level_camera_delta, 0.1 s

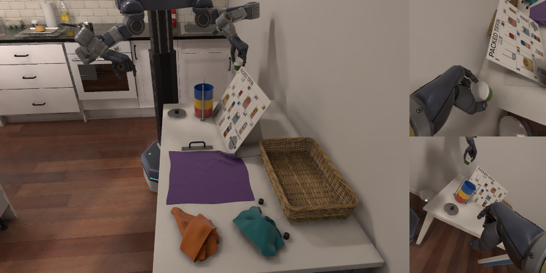R -371 504 1285, 21 98 1, 98 -21 0, 38, tips 15 10 124, 15 84 126, 6 44 74, -10 40 66, -21 39 59. L 189 517 1505, 8 100 -3, -71 8 70, 32, tips 15 -15 124, 15 -79 125, 6 -45 63, -10 -43 56, -22 -42 51. Base. Camera 1604, 0 55 83, 100 0 0

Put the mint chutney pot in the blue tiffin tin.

R500500500500500500499t500500500i500500500m500500500r500500499l500500500 L463494492501492501485t501490499i501509499m500500500r500501500l500500500 B500500500
